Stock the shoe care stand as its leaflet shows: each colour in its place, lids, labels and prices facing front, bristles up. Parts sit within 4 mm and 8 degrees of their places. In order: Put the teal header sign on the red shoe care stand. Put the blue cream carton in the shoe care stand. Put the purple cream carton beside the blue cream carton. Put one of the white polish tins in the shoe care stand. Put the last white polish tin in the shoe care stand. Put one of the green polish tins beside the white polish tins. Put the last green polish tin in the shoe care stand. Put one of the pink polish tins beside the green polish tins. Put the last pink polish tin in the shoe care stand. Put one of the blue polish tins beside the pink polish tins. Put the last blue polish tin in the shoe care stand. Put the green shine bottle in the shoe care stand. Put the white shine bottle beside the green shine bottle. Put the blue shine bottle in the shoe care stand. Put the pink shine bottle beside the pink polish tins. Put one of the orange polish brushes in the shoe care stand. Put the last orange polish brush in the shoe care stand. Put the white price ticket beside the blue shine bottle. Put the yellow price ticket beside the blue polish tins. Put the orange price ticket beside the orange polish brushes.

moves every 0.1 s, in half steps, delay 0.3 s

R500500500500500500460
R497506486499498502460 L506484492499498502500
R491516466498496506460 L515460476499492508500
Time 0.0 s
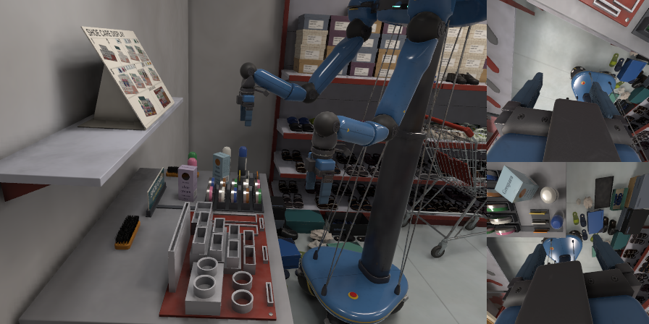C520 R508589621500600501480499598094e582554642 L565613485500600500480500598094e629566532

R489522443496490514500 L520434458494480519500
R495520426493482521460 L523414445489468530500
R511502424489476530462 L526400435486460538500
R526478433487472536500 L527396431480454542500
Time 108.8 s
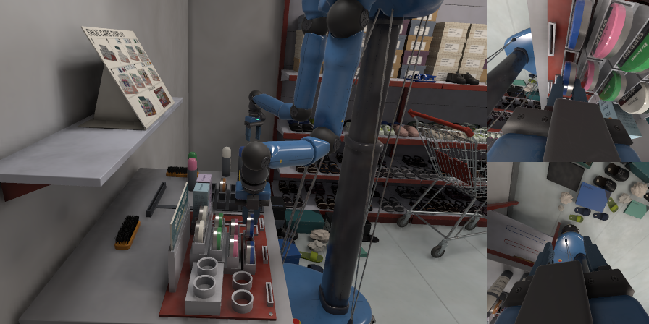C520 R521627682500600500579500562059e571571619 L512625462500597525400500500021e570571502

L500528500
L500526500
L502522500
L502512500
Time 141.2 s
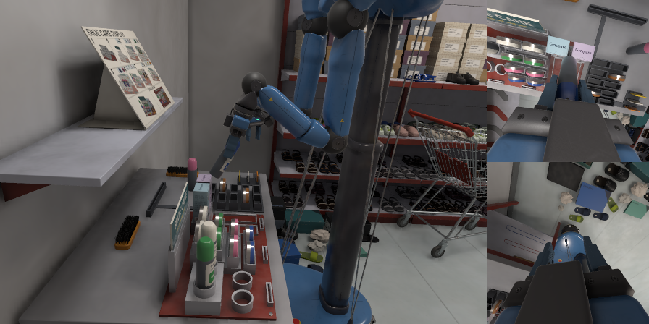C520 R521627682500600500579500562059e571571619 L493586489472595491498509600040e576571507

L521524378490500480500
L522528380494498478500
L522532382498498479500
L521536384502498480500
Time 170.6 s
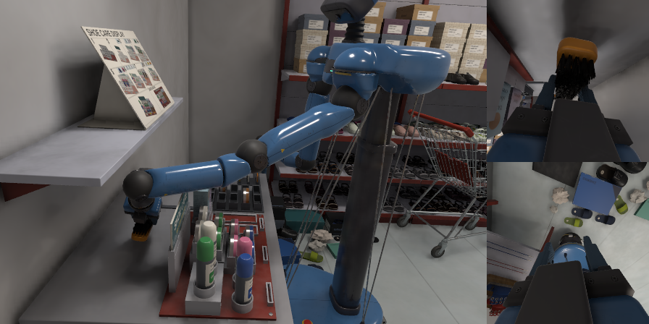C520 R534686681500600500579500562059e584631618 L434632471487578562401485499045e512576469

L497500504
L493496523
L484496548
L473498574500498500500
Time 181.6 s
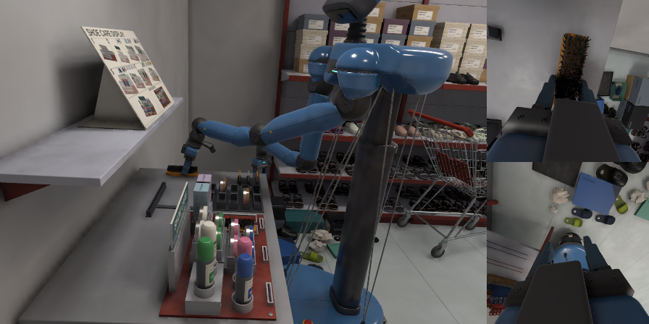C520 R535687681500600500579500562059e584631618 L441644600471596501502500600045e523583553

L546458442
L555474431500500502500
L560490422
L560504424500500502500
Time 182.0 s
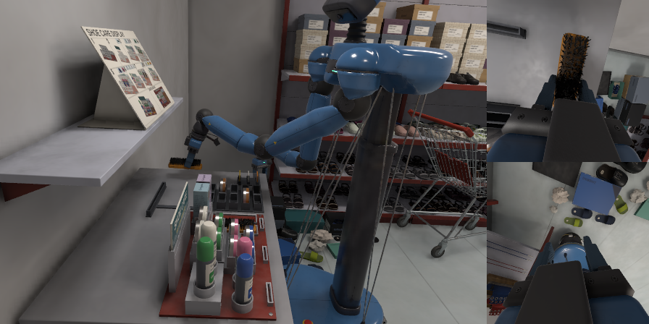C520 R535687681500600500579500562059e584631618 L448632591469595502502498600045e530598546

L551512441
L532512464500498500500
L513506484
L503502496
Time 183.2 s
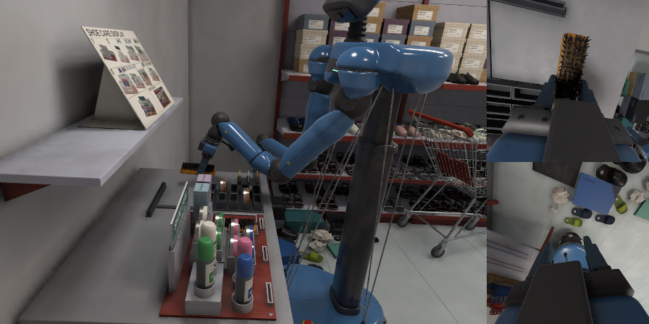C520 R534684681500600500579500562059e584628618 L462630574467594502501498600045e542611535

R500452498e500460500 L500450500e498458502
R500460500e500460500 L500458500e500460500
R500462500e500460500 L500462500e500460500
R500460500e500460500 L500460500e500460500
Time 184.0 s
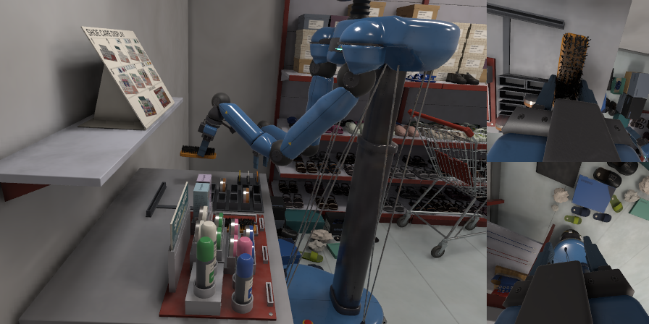C520 R534664681500600500579500562059e584610618 L463610574467594502501498600045e542592535

R502460500e500460500 L500462500e500462500
R500462498e500460500 L502462500e502462500
R500462498e500460500 L502460500e502460500
R500462500e500460500 L500462500e502460500
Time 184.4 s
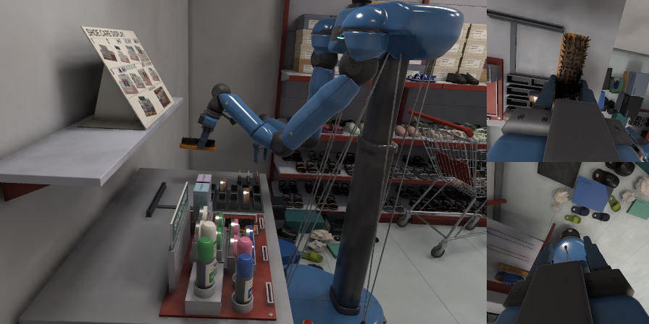C520 R535655681500600500579500562059e584601618 L462602574467594502501498600045e542583535

R500468500e500460500 L500468500e502462498
R500482500e500470500 L500480500e505474497
R500494500
hold
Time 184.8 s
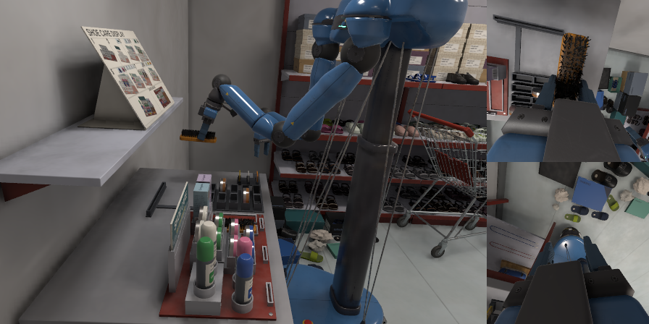C520 R535648681500600500579500562059e584595618 L462594574467594502501498600045e542577535

L500498500
hold
hold
L518506481
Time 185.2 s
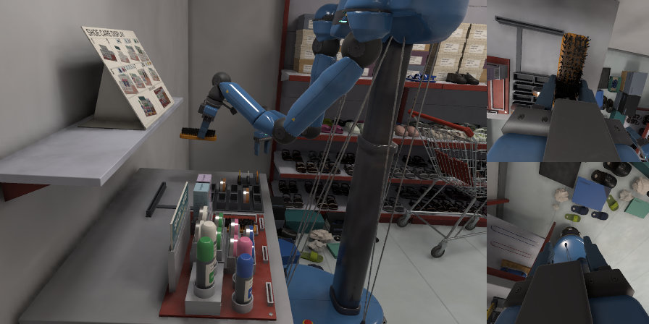C520 R534647681500600500579500562059e584591618 L462593574467595502501498600045e542573534

L534516462
L550526445
L563534431
L571536420498500498500
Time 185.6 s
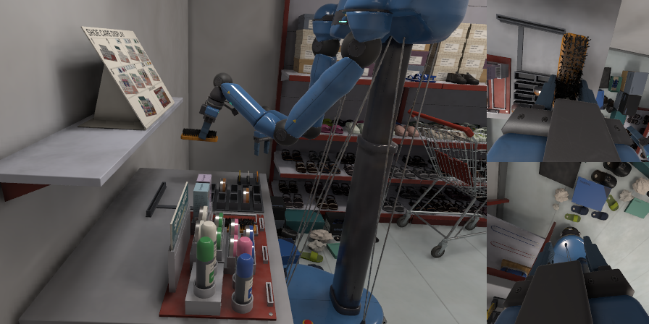C520 R534647681500600500579500562059e584591618 L465594571467594502501498600045e544575533

L576534417
L578532416498498498500
L577530413
L573530411498500498500
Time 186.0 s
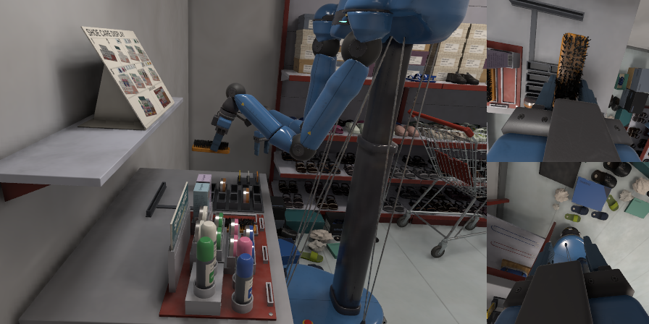C520 R534647681500600500579500562059e584591618 L481603553468595502501498600045e562586519

L570530408498500498500
L562536406
L553544407498498498500
L541556408
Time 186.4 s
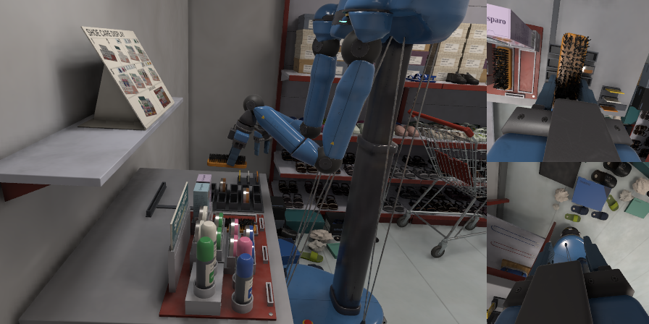C520 R535647681500600500579500562059e584591618 L496609536469595502501498600045e577590510

L526568411
L505578425496500499500
L487582442
L479570463
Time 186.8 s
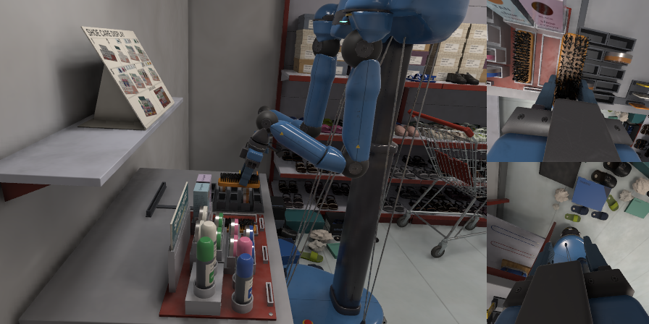C520 R535647681500600500579500562059e584591618 L507620515470595501500499600045e597591504

L480554480
L487540491
L496530499
L500514502
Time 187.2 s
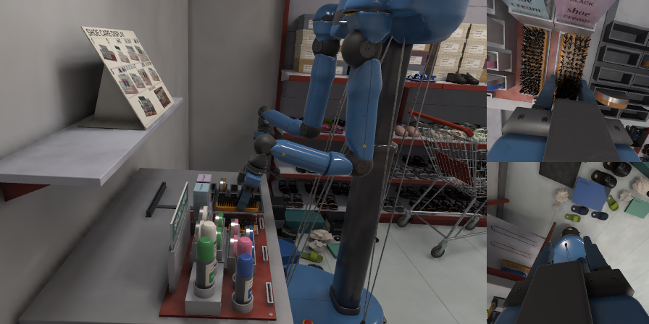C520 R534647681500600500579500562059e584591618 L504638504471596500500500600045e601590506

L500504500
hold
hold
hold
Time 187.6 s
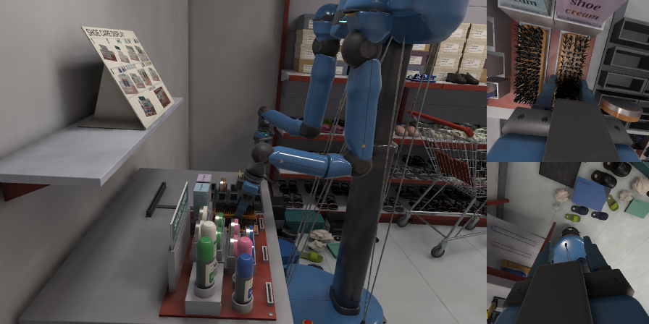C520 R535647681500600500579500562059e584591618 L504642503470596500500500600045e601590506

L500502500
L500512500
L500518500
hold
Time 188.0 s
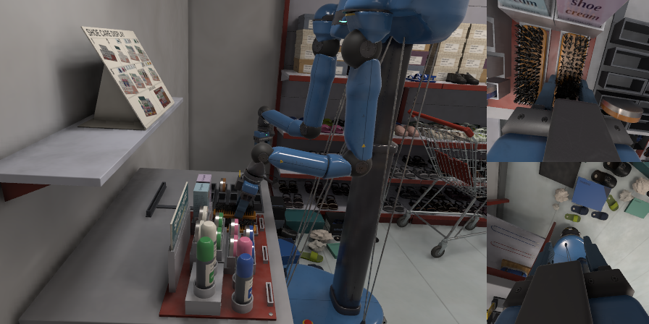C520 R534647681500600500579500562059e584591618 L503642503471596500500500600045e601590506

L500502500
hold
hold
hold
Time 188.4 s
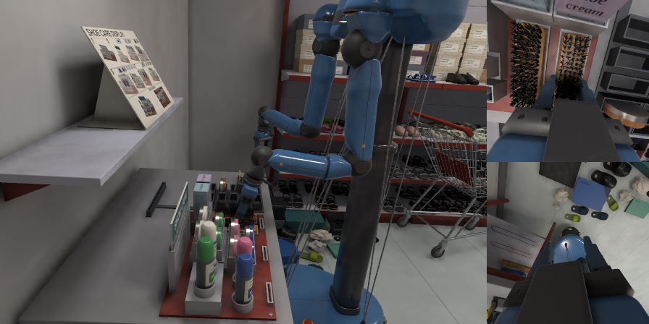C520 R535647681500600500579500562059e584591618 L503645503470596500500500600045e601590506

hold
L500500500500500500511
hold
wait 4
L502492500
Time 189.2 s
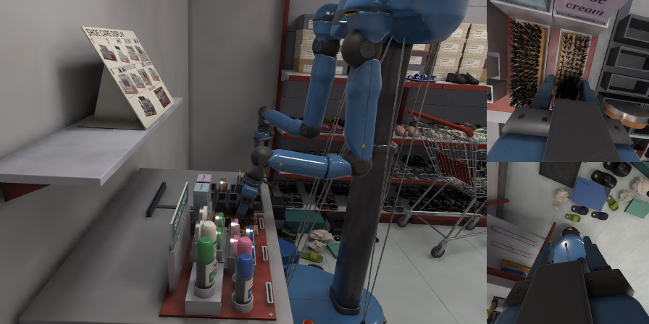C520 R535647681500600500579500562059e584591618 L503645503471596500500500600056e601590506

L502480500
L500470500
L500462500
L500448510
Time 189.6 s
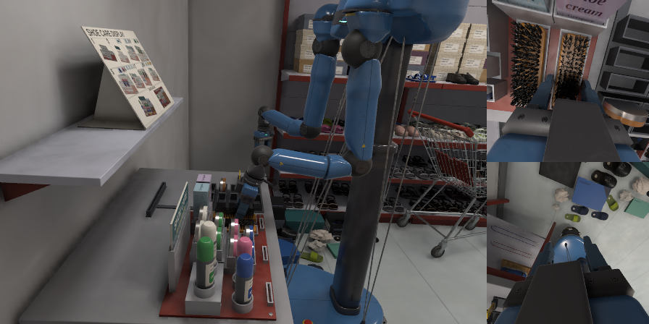C520 R535647681500600500579500562059e584591618 L503643503470596500500500600056e601590506

L502430529500500498500
L507428556501500496522
L512440584501500494500
L516458605500500492500
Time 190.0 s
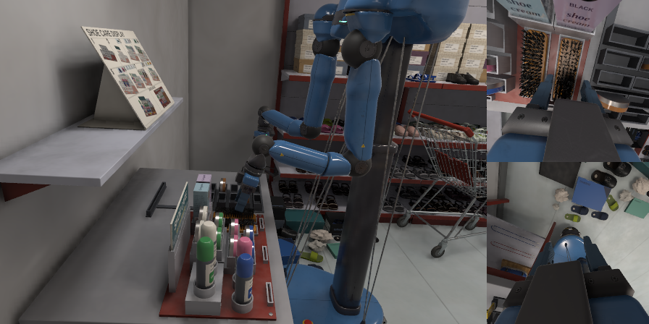C520 R535647681500600500579500562059e584591618 L504633505471596500500500600056e600590506

L515476617500500492500
L517494620502500492500
L517504620502500492500
L518510622502500492500
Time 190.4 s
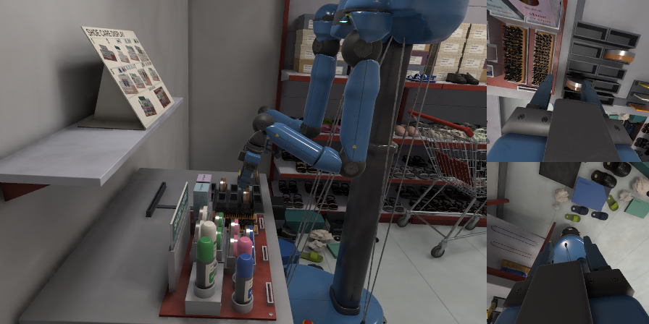C520 R535647681500600500579500562059e584591618 L507621528476597499500501600070e592591504

L518512622502500492500
L518516622502500492500
L517520620501500494500
L513530617501500494500
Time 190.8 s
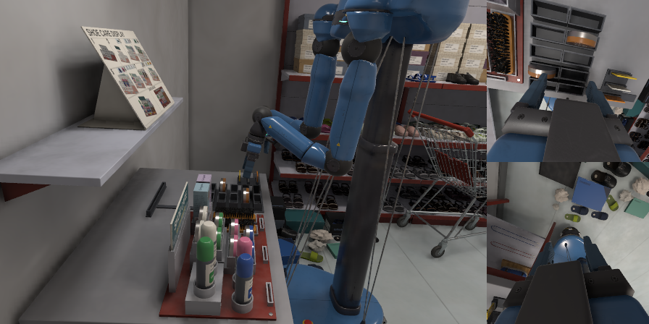C520 R535647681500600500579500562059e584591618 L511623555481598499499501600078e582591510

L510540610
L506544593
L503540568502502498500
L502530541
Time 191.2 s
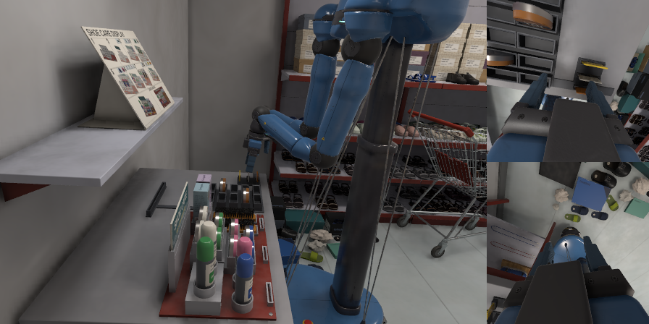C520 R535647681500600500579500562059e584591618 L513628577484599499499501600078e576589519

L501514516
hold
hold
L500500500
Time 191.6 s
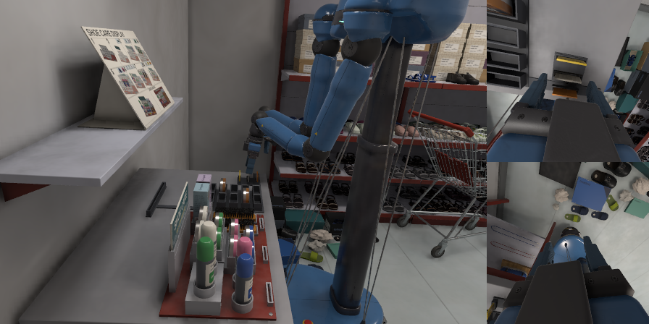C520 R534647681500600500579500562059e584591618 L514635590485599500500500600078e571587528

hold
L500510500
L500530500
L500542500
